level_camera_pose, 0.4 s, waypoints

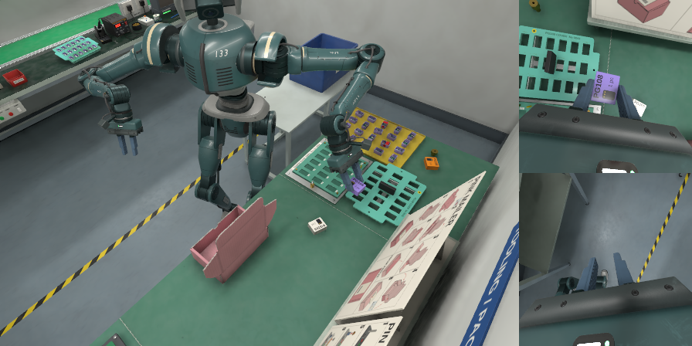R -520 786 841, -6 94 -33, -99 -1 16, 30. L 260 803 665, 37 84 -39, -73 0 -68, 41. Base. Camera 1755, -4 74 67, 100 6 0
R370697460494594467401499516030 L565701416537584461427500432041 B500500500

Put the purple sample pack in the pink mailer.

R370696460 L527703417536586464429500430039
